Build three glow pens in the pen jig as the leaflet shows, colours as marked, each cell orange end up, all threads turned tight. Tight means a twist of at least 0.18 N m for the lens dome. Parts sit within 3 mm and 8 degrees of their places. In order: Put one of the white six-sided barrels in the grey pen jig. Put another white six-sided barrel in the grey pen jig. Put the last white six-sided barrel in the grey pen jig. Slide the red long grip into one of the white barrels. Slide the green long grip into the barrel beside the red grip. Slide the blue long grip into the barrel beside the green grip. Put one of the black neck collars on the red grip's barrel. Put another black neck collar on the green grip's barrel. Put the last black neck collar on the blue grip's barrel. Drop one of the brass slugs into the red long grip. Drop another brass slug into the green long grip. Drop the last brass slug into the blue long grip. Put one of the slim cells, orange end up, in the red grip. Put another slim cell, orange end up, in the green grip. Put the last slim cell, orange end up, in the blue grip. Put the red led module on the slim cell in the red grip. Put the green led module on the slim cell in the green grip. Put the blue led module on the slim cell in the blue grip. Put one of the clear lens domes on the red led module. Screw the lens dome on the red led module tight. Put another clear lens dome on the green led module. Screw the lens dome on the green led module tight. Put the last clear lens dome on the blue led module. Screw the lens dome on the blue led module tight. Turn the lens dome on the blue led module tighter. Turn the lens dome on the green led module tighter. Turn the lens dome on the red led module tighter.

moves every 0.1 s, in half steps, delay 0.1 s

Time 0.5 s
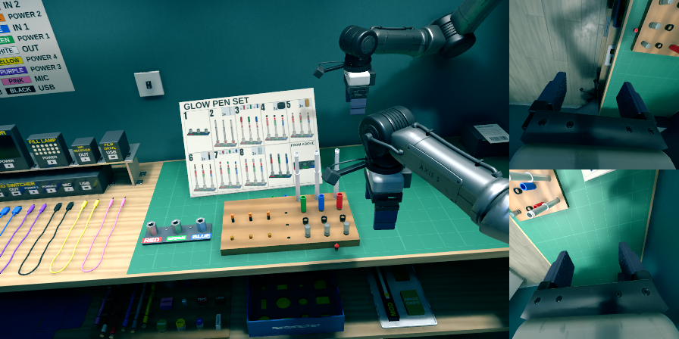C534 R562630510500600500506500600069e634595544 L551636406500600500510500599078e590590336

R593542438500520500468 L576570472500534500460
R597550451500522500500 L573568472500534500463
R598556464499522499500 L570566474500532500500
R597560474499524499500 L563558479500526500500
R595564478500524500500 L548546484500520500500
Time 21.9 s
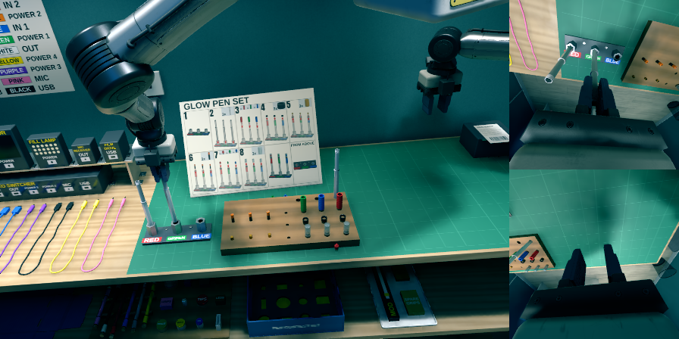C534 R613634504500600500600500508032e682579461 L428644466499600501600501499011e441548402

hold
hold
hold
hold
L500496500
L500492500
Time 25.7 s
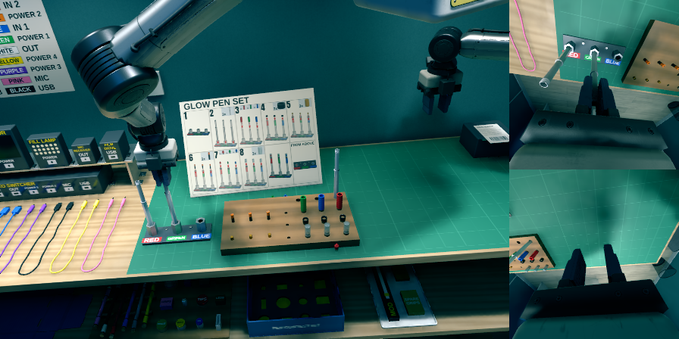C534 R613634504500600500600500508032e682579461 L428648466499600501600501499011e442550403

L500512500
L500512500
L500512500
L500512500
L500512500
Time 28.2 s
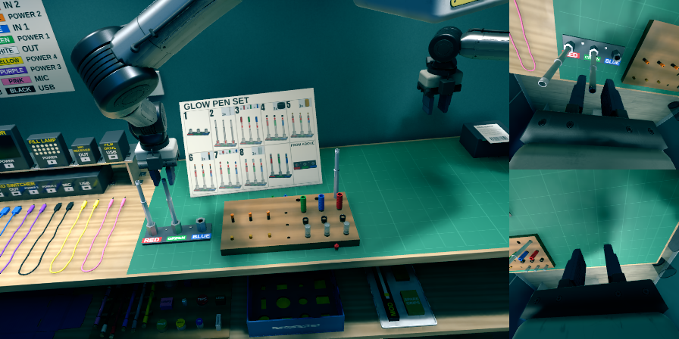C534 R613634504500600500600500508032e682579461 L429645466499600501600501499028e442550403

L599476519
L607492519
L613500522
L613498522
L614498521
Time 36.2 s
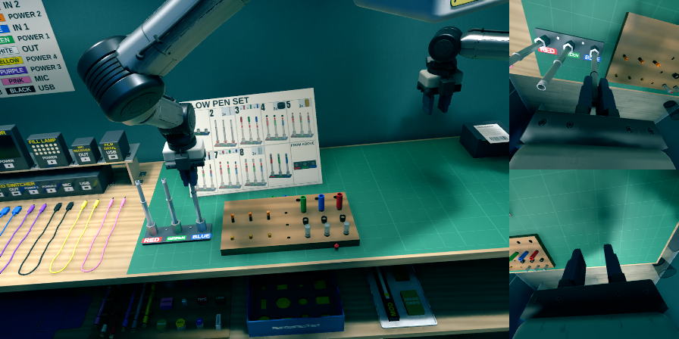C534 R613634504500600500600500508032e682579461 L445649465500600500600500500011e445553400

L500512500
L499512501
L500512500
L500512500
L500510500
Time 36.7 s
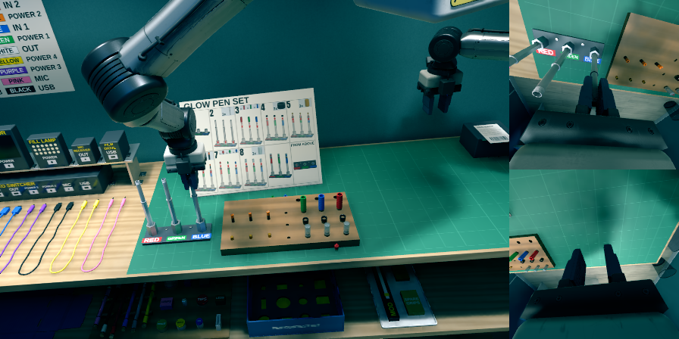C534 R613634504500600500600500508032e682579461 L445652465500600500600500500011e445554402

hold
hold
L500500500500500500522
hold
hold
hold
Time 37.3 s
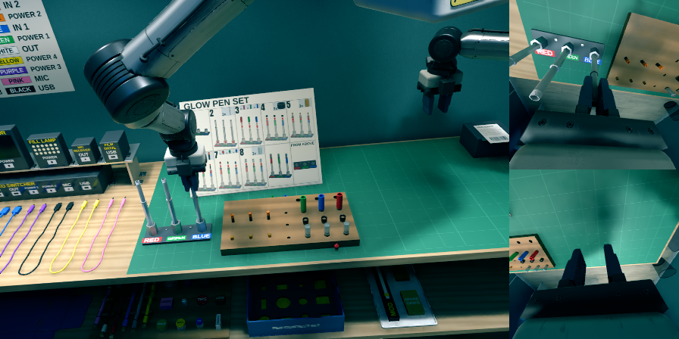C534 R613634504500600500600500508032e682579461 L445653465500600500600500500013e446555402

hold
hold
L500494500
L500472500
L507450502
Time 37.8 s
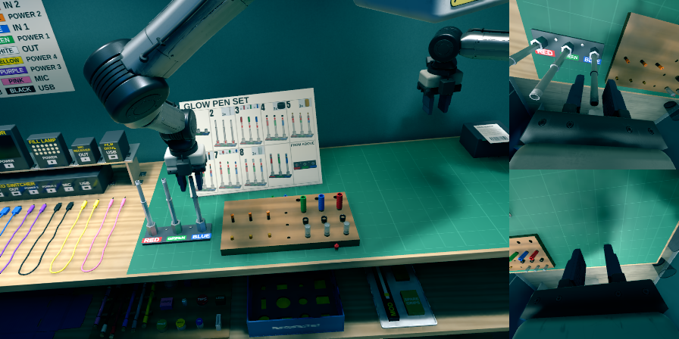C534 R613634504500600500600500508032e682579461 L445653465500600500600500500033e445555402

L531446503
L562458504
L590486507
L605506508
L613518511
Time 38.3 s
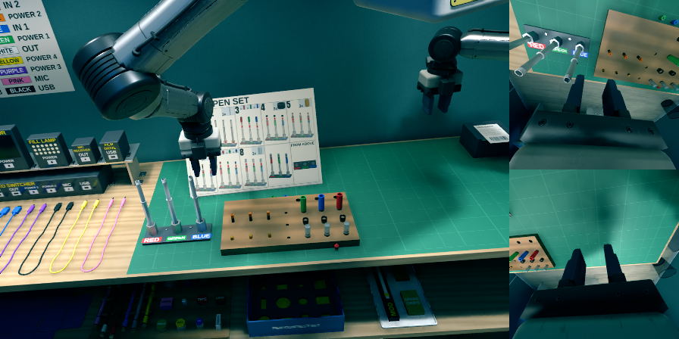C534 R613634504500600500600500508032e682579461 L459643466500600500600500500033e444551399

L612518509
L609518509e529544525
L610518511
L609522509
L610526508
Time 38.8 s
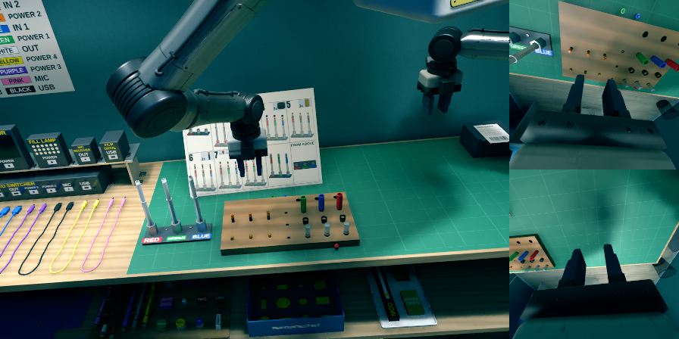C534 R613634504500600500600500508032e682579461 L487648468500600500600500500033e451563404

L607532508
L606536509
L604538511
L605540508
L603540509e569546534
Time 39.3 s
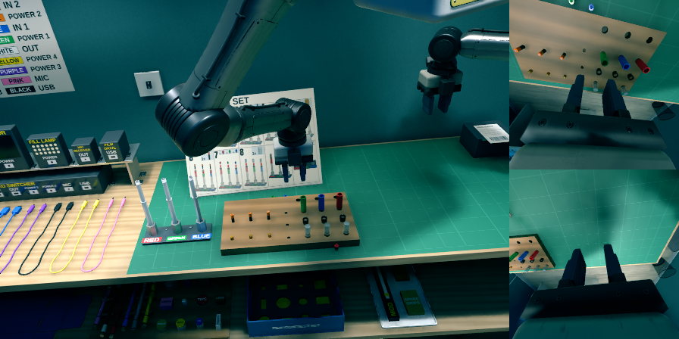C534 R613634504500600500600500508032e682579461 L512655470500600500600500500033e466577410

L603540509500502500500
L602538510
L595540506
L566542503
L534538503
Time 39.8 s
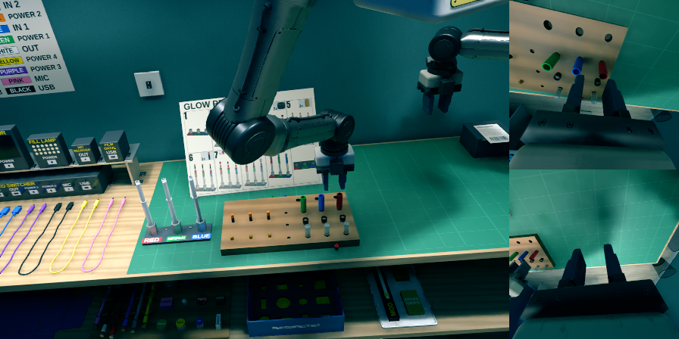C534 R613634504500600500600500508032e682579461 L539666471500600500600500499033e485588418

L510524502
hold
hold
L500502500
L500516500
L500532500
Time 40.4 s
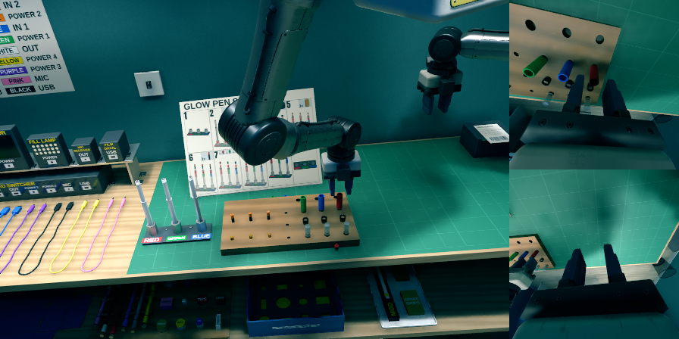C534 R613634504500600500600500508032e682579461 L543671472500600500600500499033e491590419

L499536499
L499532499
L500518500
hold
hold
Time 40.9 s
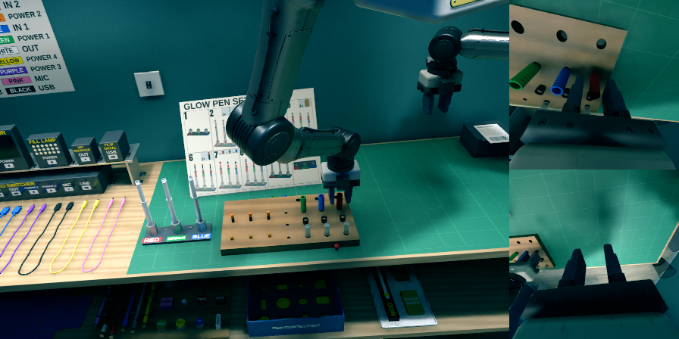C534 R613634504500600500600500508032e682579461 L543679471500600500600500499033e494591420

hold
L500500500500500500479
hold
hold
hold
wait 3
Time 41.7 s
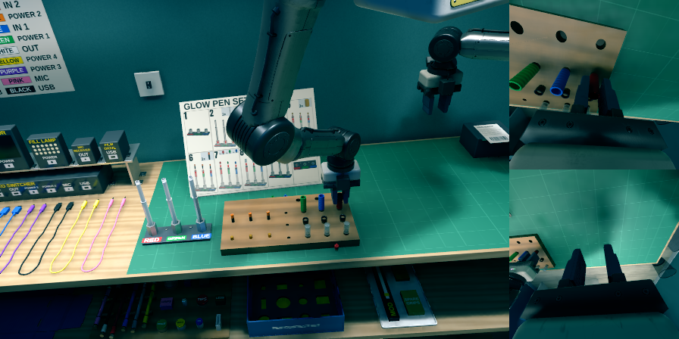C534 R613634504500600500600500508032e682579461 L543679471500600500600500499016e494591420

hold
L497486500500500500495
L496460499500500500504e475492497
L480434500e454484489
L458420499e437476483
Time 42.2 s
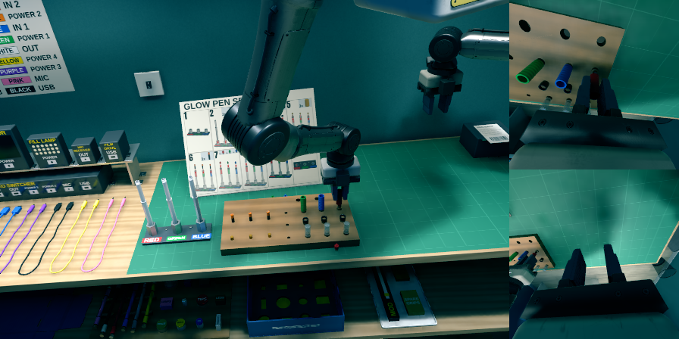C534 R613634504500600500600500508032e682579461 L542673471500600500600500499016e492590420

L431424494e424468476
L410438493
L395450492
L391458494
L391458494
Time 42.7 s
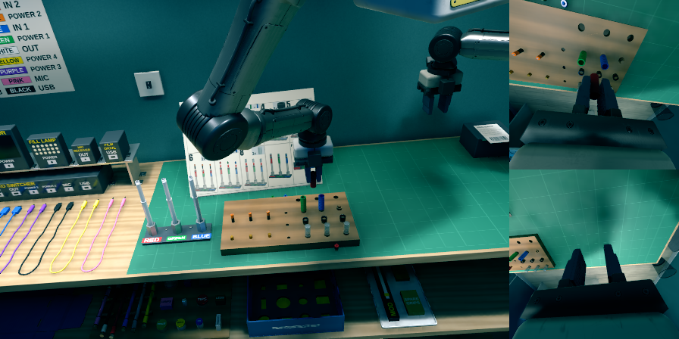C534 R613634504500600500600500508032e682579461 L522657470500600500600500499016e474582414

L391460494
L393460492
L393460492e437438475
L394458494
L393458495
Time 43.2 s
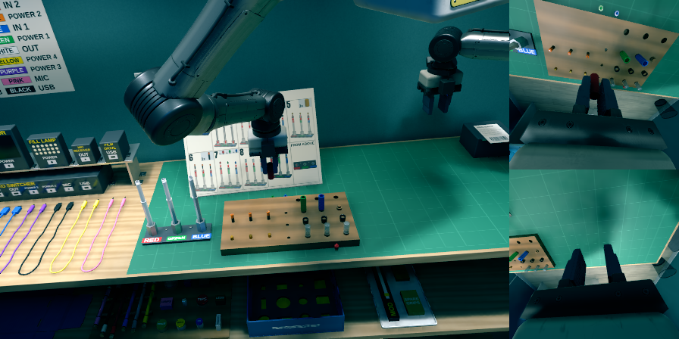C534 R613634504500600500600500508032e682579461 L494646469500600500600500499016e456568407

L394460494
L393460492
L393458492
L393458492
L393460492
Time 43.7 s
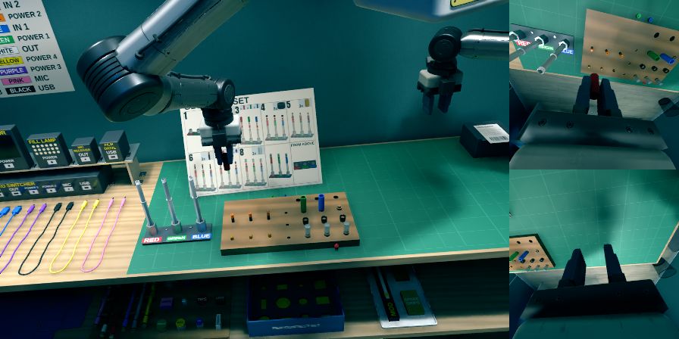C534 R613634504500600500600500508032e682579461 L467635468500600500600500499016e444553400

L393464492
L391470494
L388482494
L387494492
L387506492
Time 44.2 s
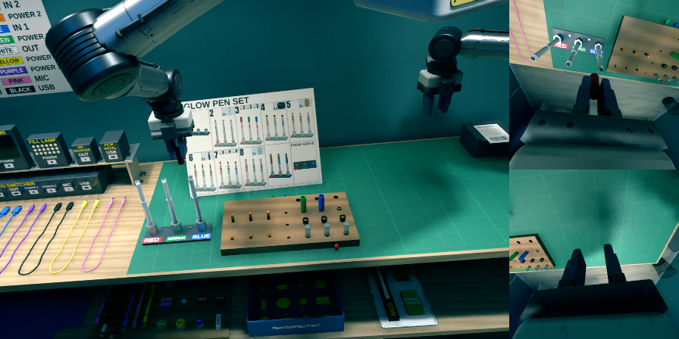C534 R613634504500600500600500508032e682579461 L438628467500600500600500499016e439542396

L387514492
L388518494
L410526495
L446538496
L479536498
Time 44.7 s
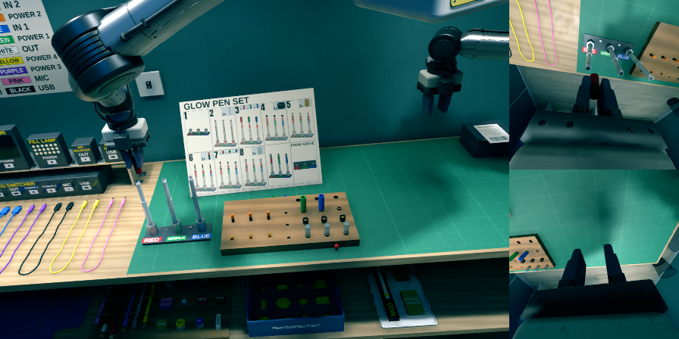C534 R613634504500600500600500508032e682579461 L412633466501600500600499499016e439543401

L494520500
hold
L500500500
Le497494503
hold
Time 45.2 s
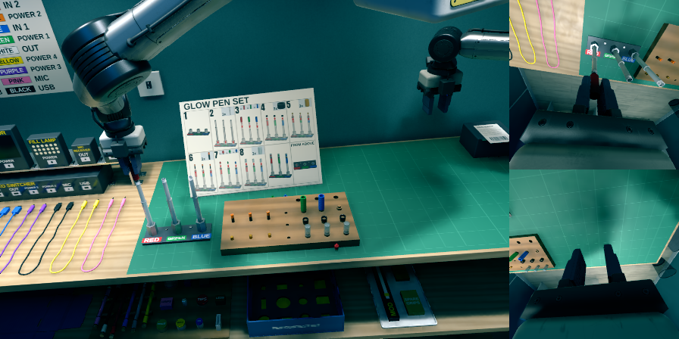C534 R613634504500600500600500508032e682579461 L410636465500600500600500499016e440546404

hold
hold
L500504500
L500506500
L500508500
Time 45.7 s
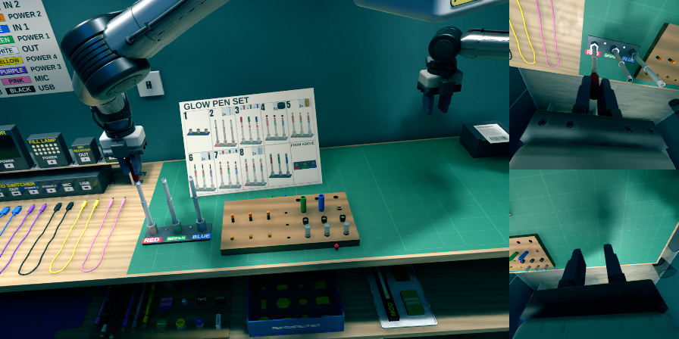C534 R613634504500600500600500508032e682579461 L410637466500600500600500499015e440545404

L500510500
L500512500
L500512500
L500510500
L500506500
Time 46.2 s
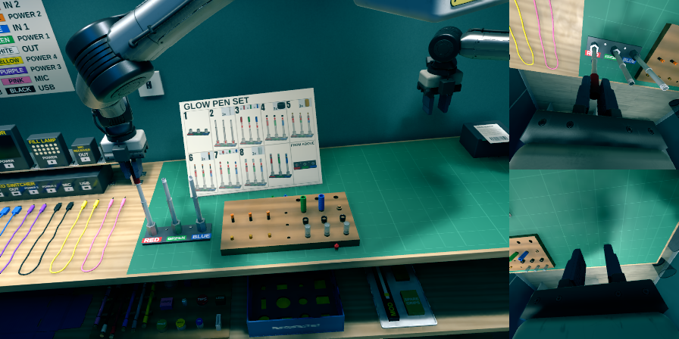C534 R613634504500600500600500508032e682579461 L410640465500600500600500499015e441547405

hold
hold
L500518500
L500536500
L503552500
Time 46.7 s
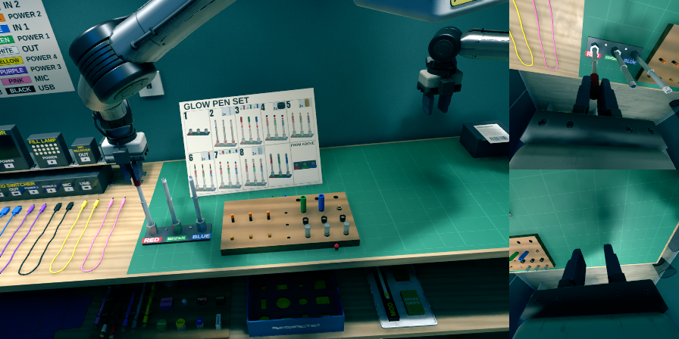C534 R613634504500600500600500508032e682579461 L410642465500600500600500499015e441548406

L501554501
L500548500
L500538500
L500522500
L500508500
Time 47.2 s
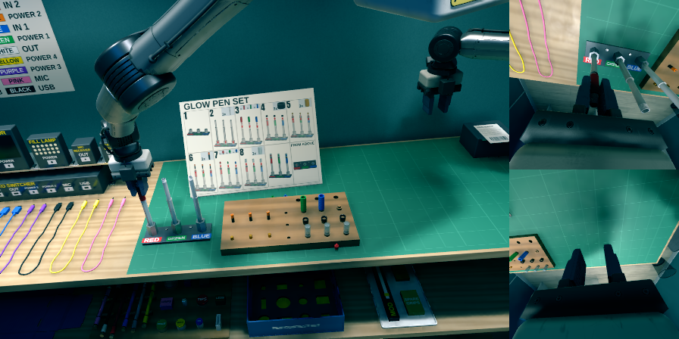C534 R613634504500600500600500508032e682579461 L411653465500600500600500499015e446556413

hold
hold
L500500500500500500517
hold
L500500500
hold
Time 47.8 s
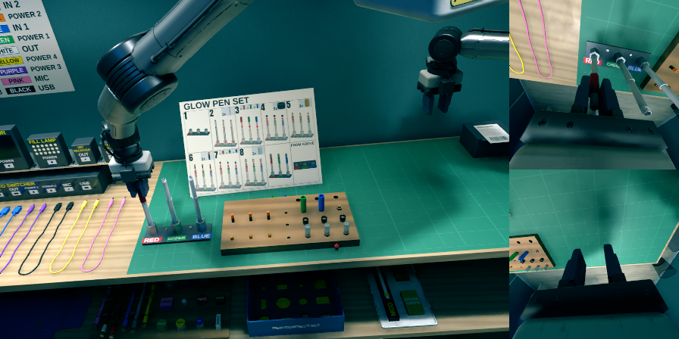C534 R613634504500600500600500508032e682579461 L410654465500600500600500499018e447557413

hold
hold
L500496500
L500474500
L504448501
L520434512
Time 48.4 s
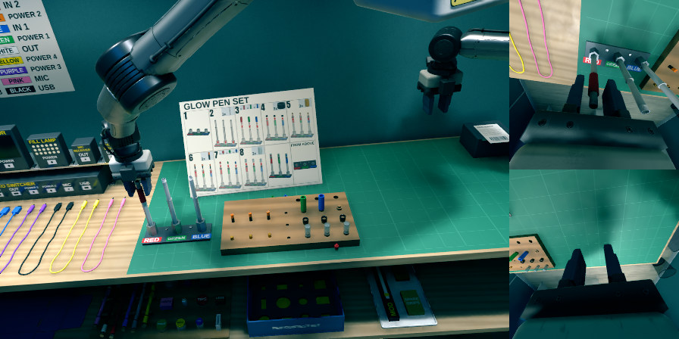C534 R613634504500600500600500508032e682579461 L411654466500600500600500499032e446555412

L545440526
L574464542
L592488550e498500507
L605504549e505512517
L607510542
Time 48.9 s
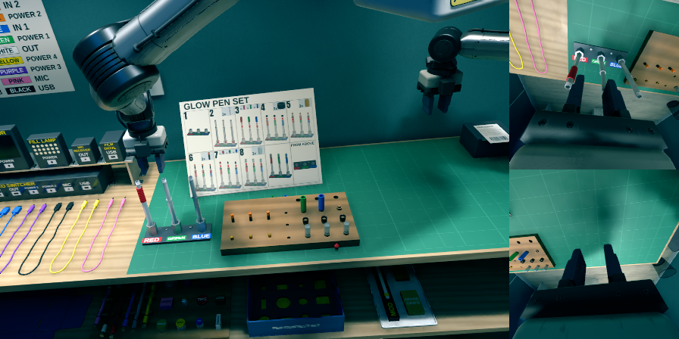C534 R613634504500600500600500508032e682579461 L424641473500600500600500499032e442550407

L607518525
L609526512
L609530501
L609534495
L609536492
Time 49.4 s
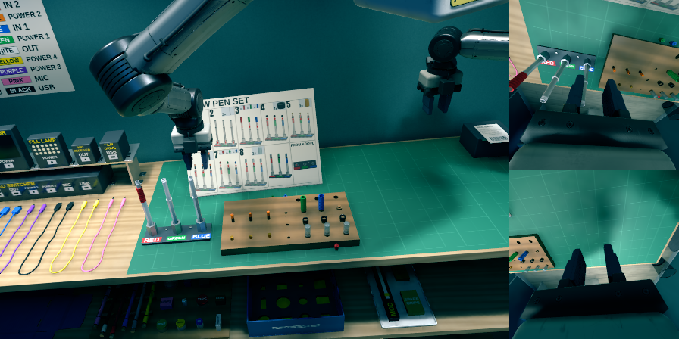C534 R613634504500600500600500508032e682579461 L449645478500600500600500500032e446556409

L609536492
L609534492
L608534491e534540512
L608536491
L609536492
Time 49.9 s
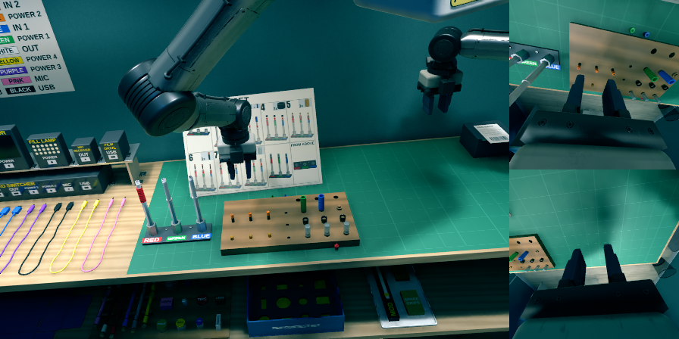C534 R613634504500600500600500508032e682579461 L480655475500600500600500500032e454566410

L609534492
L608534491
L606534492
L601536492
L572540494
